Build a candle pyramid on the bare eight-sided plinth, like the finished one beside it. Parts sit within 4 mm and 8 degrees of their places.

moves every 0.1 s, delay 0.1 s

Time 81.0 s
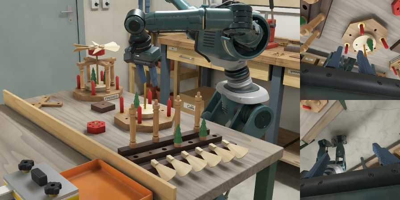C519 R492537704501600501471500596110e526516761 L501581532519595526420499561038e564526520

L530493446501486498500
L529496447502486498500
L528503448502487499500
L524520456501489499500
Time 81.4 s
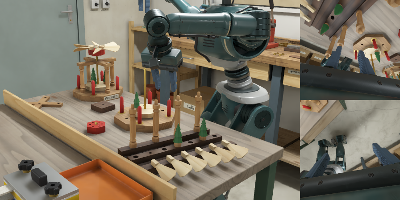C519 R492537704501600501471500596110e526516761 L514578509515594532410500543042e576530515

L519535465500492499500e509512496
L511539479500495499500e504510498
L505534491
L501523498
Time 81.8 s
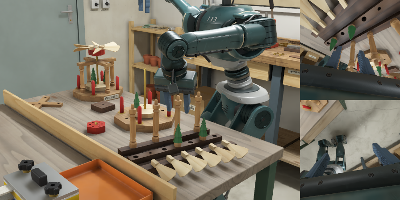C519 R492537704501600501471500596110e526516761 L522592496512593535406500533042e581535513

L500512500
L500505500
hold
hold
